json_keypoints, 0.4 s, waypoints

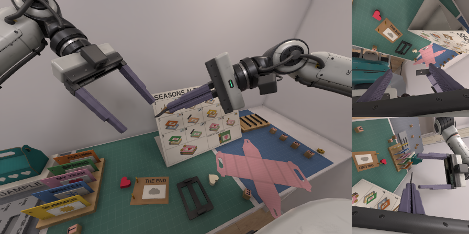R 413 -156 1092, 44 76 -48, 43 29 85, 2. L 428 -62 1093, -43 -48 -76, 61 -78 15, 106. Base. Head -26 36. Camera 149 -39 1264, 73 -35 -58, -43 -90 0
{"right": {"points": [360.7, -248.0, 1149.3, 408.4, -159.6, 1082.9, 417.8, -153.4, 1101.4]}, "left": {"points": [479.8, -4.3, 1184.0, 465.8, -111.7, 1102.5, 389.6, -13.3, 1083.3]}, "base": [0.0, 0.0, 0.000], "head": [-0.449, 0.620]}

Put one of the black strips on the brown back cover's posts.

{"right": {"points": [365.6, -191.2, 1140.8, 392.3, -108.0, 1058.0, 401.1, -98.2, 1073.1]}, "left": {"points": [473.3, -11.9, 1173.3, 458.9, -119.8, 1092.6, 382.7, -21.6, 1073.0]}, "base": [-0.1, 0.1, 0.000]}
